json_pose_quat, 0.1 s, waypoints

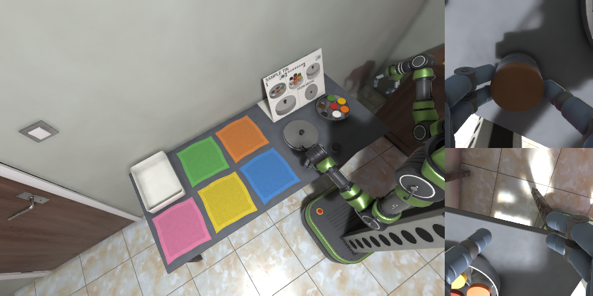R 525 -400 912, 0 0 -100, -93 -37 0, 53, tips 0 -36 145, 12 35 147, -12 34 147. L 389 208 819, 0 0 -100, 49 -87 0, 42, tips 0 30 145, 12 -30 147, -12 -30 147. Base. Camera 144 772 1980, 44 -14 -89, -48 -87 -10
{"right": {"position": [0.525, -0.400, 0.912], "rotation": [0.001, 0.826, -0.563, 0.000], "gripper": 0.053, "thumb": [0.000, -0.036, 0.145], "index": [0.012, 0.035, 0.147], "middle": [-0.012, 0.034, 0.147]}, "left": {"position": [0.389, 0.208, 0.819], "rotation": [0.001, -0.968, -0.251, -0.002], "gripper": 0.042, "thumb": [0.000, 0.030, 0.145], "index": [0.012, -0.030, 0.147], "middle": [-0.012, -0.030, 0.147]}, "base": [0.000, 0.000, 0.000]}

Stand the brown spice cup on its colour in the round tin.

{"right": {"position": [0.526, -0.401, 0.912], "index": [0.012, 0.034, 0.147]}, "left": {"position": [0.390, 0.208, 0.849], "gripper": 0.027, "thumb": [0.000, 0.018, 0.142], "index": [0.012, -0.020, 0.145], "middle": [-0.012, -0.020, 0.145]}}
